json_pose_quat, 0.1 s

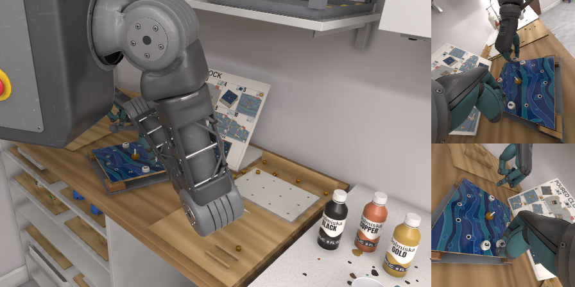R 427 -88 972, 7 -19 -98, 94 34 0, 8, tips 15 30 125, 15 62 126, 7 45 62, -10 43 56. L 530 62 1005, 0 -2 -100, 9 100 -2, 0, tips 21 -44 80, 17 -47 124, 7 -44 74, -10 -40 66. Base. Camera -503 -438 1522, 88 15 -45, 20 -98 6
{"right": {"position": [0.427, -0.088, 0.972], "rotation": [0.083, 0.570, 0.815, -0.060], "gripper": 0.008, "thumb": [0.015, 0.030, 0.125], "index": [0.015, 0.062, 0.126], "middle": [0.007, 0.045, 0.062], "ring": [-0.010, 0.043, 0.056]}, "left": {"position": [0.530, 0.062, 1.005], "rotation": [0.001, -0.047, -0.999, 0.008], "gripper": 0.000, "thumb": [0.021, -0.044, 0.080], "index": [0.017, -0.047, 0.124], "middle": [0.007, -0.044, 0.074], "ring": [-0.010, -0.040, 0.066]}, "base": [0.000, 0.000, 0.000]}

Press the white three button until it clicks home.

{"right": {"position": [0.420, -0.034, 0.969], "rotation": [0.081, 0.622, 0.776, -0.065], "gripper": 0.000, "thumb": [0.016, 0.042, 0.122], "index": [0.017, 0.051, 0.122], "middle": [0.007, 0.044, 0.063]}, "left": {"position": [0.535, 0.067, 1.005], "rotation": [-0.001, -0.048, -0.999, 0.000], "index": [0.017, -0.047, 0.125], "ring": [-0.010, -0.040, 0.067]}}
